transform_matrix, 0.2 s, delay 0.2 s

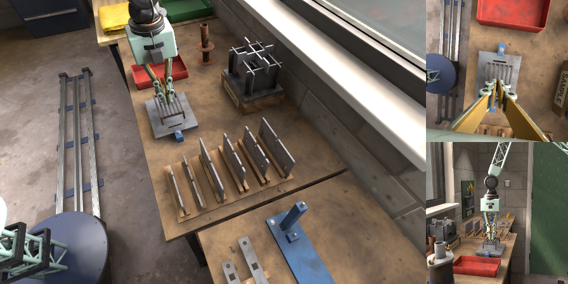R 727 171 902, 0 0 -100, 100 -1 0, 5. Camera 679 -438 1429, 19 55 -81, 93 -37 -3
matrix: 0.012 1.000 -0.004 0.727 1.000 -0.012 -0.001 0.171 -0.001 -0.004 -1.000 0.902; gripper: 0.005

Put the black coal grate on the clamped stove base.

matrix: 0.004 1.000 0.006 0.726 1.000 -0.004 0.004 0.172 0.004 0.006 -1.000 0.892; gripper: 0.000
